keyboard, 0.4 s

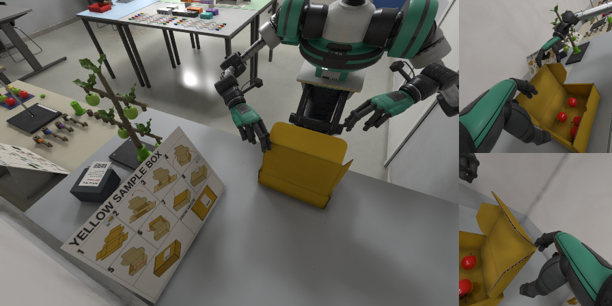R 63 500 471, 25 86 -44, 32 -50 -80, 78, tips 15 0 125, 24 93 125, 6 93 125, -10 40 66, -22 39 60. L 363 465 493, -40 91 -10, 86 41 31, 78, tips 15 0 125, 24 -93 125, 6 -94 126, -10 -40 66, -22 -39 60. Base. Camera 1497, -5 75 66, 100 6 0

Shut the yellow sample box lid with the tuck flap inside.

R> x1 L> a11 r22 s55 k2 e7 j6
